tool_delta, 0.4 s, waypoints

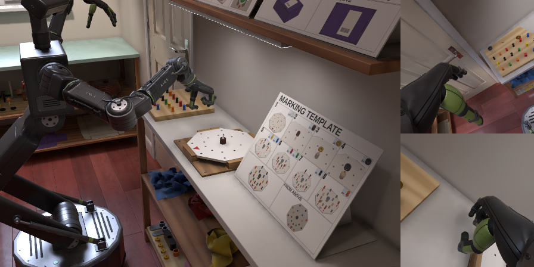R 10 607 1527, 3 100 0, 91 -3 42, 23, tips 16 21 106, 16 73 108, 6 44 74, -10 40 66, -21 39 60. L -446 342 1886, 0 100 0, -92 0 -38, 96, tips 15 12 123, 21 -106 124, 4 -106 125, -13 -107 122, -28 -104 102. Base. Camera 685, 0 42 91, 100 0 0

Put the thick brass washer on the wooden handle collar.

R605512507500501479497t500500500i500498500m500499500r500501500l500500500 L500500500500500500500 B500500500
